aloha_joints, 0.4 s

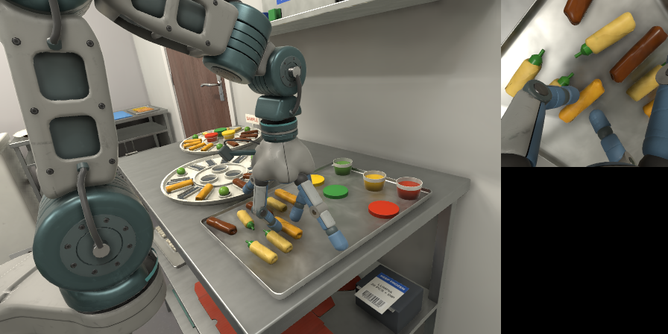R joints 46 -45 -1 125 -4 56 1, 464 -110 29, -1 4 -100, 100 1 0, 25, tips 0 -22 158, 124 0 138, 0 22 158, -124 0 138. Torso joints 469. Base. Camera 187 -472 320, 48 80 -37, 82 -56 -14
[0.801, -0.784, -0.009, 2.183, -0.063, 0.973, 0.022, 0.16, 0.000, -0.022, 0.158, 0.124, 0.000, 0.138, 0.000, 0.022, 0.158, -0.124, 0.000, 0.138, 0.469, 0.000, 0.000, 0.000]

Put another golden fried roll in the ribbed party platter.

[0.794, -0.774, 0.012, 2.160, -0.065, 0.973, 0.020, 0.16, 0.000, -0.021, 0.158, 0.124, 0.000, 0.138, 0.000, 0.022, 0.158, -0.124, 0.000, 0.138, 0.469, 0.000, 0.000, 0.000]
